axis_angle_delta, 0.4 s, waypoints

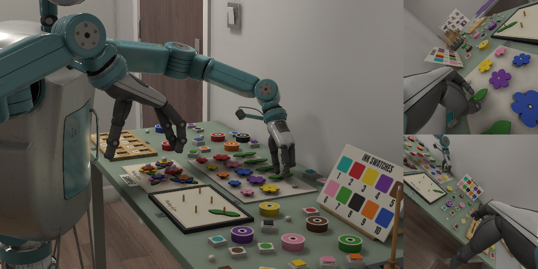R 362 -324 263, 0 0 -100, 86 50 0, 96, tips 15 -12 123, 21 106 124, 4 106 125. L 613 268 27, 2 -4 -100, -49 87 -4, 13, tips 15 -27 124, 15 -66 125, 6 -44 74. Base. Camera 562 -1302 564, -10 96 -27, 99 10 0

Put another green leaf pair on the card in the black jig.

right position: 0.0 0.0 0.0
left position: 0.0 0.0 -0.5; rotation: 0.03 -0.95 0.31 0.1; gripper: 1.3; thumb: 0.0 -0.1 0.0; index: -0.1 0.0 0.0; middle: 0.0 0.0 -0.1
